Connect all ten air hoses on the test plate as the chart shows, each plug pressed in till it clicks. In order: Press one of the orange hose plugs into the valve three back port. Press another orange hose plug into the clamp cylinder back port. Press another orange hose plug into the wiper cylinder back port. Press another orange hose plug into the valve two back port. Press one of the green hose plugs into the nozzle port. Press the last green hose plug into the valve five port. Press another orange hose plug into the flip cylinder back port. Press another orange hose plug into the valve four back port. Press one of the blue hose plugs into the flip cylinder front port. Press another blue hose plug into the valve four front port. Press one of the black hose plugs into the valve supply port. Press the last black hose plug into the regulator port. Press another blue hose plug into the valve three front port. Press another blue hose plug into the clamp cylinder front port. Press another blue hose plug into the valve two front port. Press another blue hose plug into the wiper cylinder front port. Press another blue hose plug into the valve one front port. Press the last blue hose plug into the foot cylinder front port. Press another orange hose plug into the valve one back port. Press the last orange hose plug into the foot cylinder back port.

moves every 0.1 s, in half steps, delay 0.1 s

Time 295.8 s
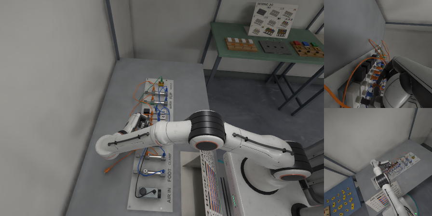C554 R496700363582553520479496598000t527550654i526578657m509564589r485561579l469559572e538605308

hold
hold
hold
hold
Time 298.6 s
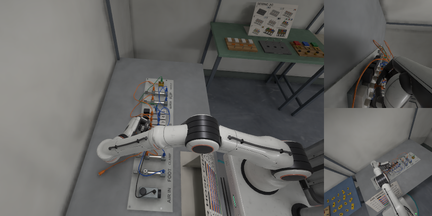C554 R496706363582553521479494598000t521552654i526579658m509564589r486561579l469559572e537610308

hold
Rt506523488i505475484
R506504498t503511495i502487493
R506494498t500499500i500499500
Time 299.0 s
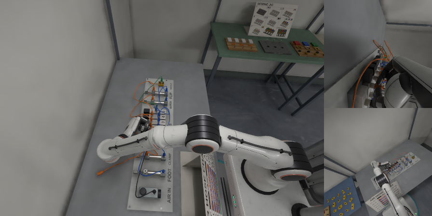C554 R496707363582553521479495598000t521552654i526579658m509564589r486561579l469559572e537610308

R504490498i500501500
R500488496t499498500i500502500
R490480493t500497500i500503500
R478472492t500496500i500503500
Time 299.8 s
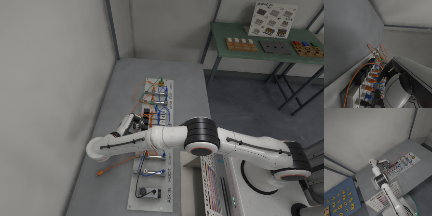C554 R488696360582553520479495598010t523544654i525589657m509563596r486559586l469557578e536611306

Rm500499508r500498506l501499506
Rm500500503r500498506
Rt501500500m500500503r500500503
Rr500500502l501500501
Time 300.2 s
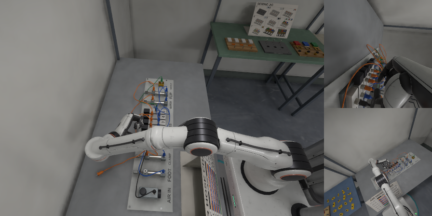C554 R488696360582553520479495598009t524545654i525589657m509562603r486557592l470555584e536612306

R502482500498498500500t500494500i499505500
R500452500494498500500t499488500i498511500
R494436494482492505500
R485440485463486509500
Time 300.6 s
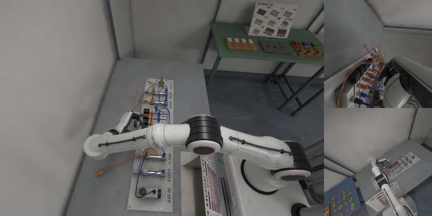C554 R487688360581555519476501597023t523536654i524598657m509562605r486557593l470555584e539604306

R480454477453480517500
R474468470450478523500
R468474464450480529500
R466482464452482533500
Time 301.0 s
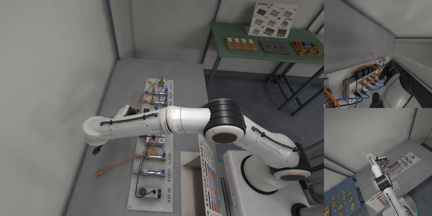C554 R481682353570570509459530586026t523533654i523600657m509562605r486557593l470555584e548588308

R465484461451484539500
R465488459455488541500
R461490455455490545500
R459496453459494547500
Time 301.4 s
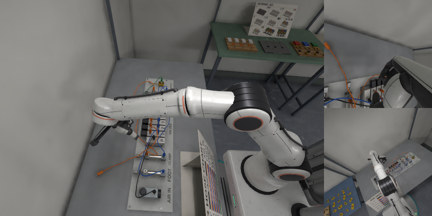C554 R471681342549587489439543566026t523533654i523600657m509562605r486557593l470555584e559576311

R459498453460500551500
R455502449460506553500
R456506447466512552500
R456512447472518550500
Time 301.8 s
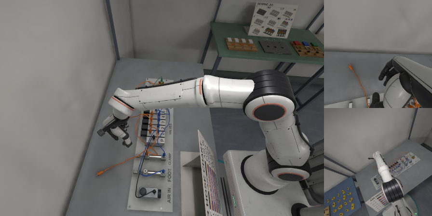C554 R459682330516592465425535557026t523533654i523600657m509562605r486557593l470555584e567569313

R457514449477522544500
R463518453483522539500
R467520458488520533500
R465528453492524530500
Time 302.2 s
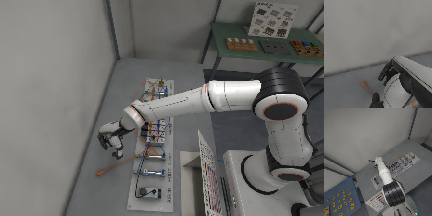C554 R448685319484587453426521563026t523533654i523600657m509562605r486557593l470555584e569567311

R459540449496530530500
R463546449500530526500
R476546464505526516500
R482544473507522511500
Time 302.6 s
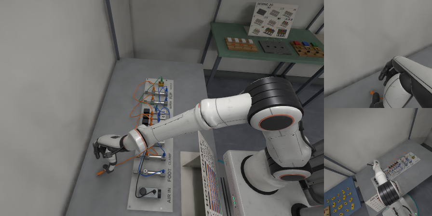C554 R439693310461582459437509577026t523533654i523600657m509562605r486557593l470555584e564571305

R484546477508520507500
R486558477510518505500
R489576479512518503500
R495576486508514501500
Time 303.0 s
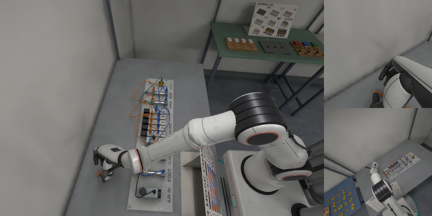C554 R435706306453583470448501585026t523533654i523600657m509562605r486557593l470555584e555579298

R498566494504508500500
R500538500
hold
hold
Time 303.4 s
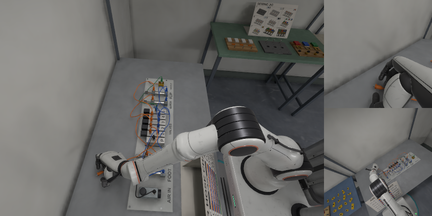C554 R434716305452584473451500587026t523533654i523600657m509562605r486557593l470555584e550585297

R504500500
hold
Rt500502500i500499500
R497506510500498500500t501507500i501495500
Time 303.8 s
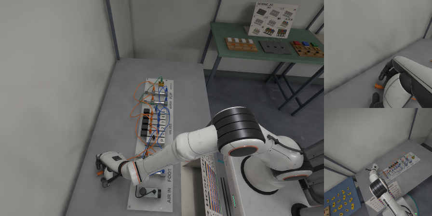C554 R435716305452584474451500587026t523534654i523599657m509562605r486557593l470555584e550585297

R490520523500494500500
R488528525500492500500i501495500
R493526518500492502500i500495500
R499520508i500495500
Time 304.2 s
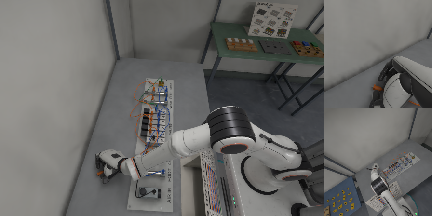C554 R432721309454584471446499584016t524540654i524593657m509562605r486557593l470555584e547589300

R502516504t500501500i500495500
R500512502t500502500i501495500
R500510500500500500500t500503500i501495500
R502506500t500504500i501495500
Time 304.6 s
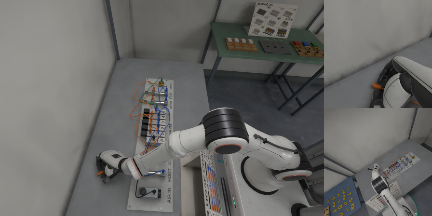C554 R432724309453584471446499584011t524542654i525587657m509562605r486557593l470555584e545591300

Ri500495500
Rt500503500i500495500
Rt499503500i500495500
Rt499504500i500495500
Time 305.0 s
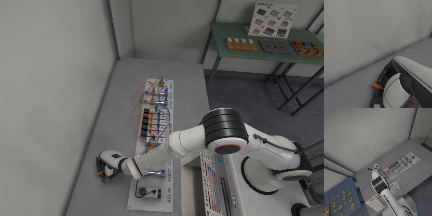C554 R432724309453584471446499584005t525546654i526581656m509562605r486557593l470555584e545591300

Rt499504500i500495500
Rt499504500i500495500
Rt500502499i501497498
Rt500508497i501493496m500500496r500501497l500501497
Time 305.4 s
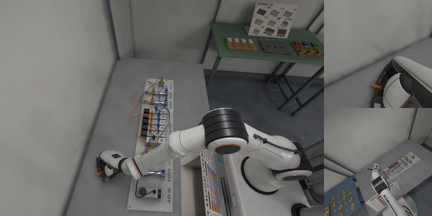C554 R432724309453584471446499584001t525548654i526578657m509562605r486557593l470555584e545591300

Rt501513494i503488492r500500496l501500496
Rt501514494m500500495r500500496l501501496
R504480500t501515494i503487493m500500495r500500496l501501496
R504448502r500500496
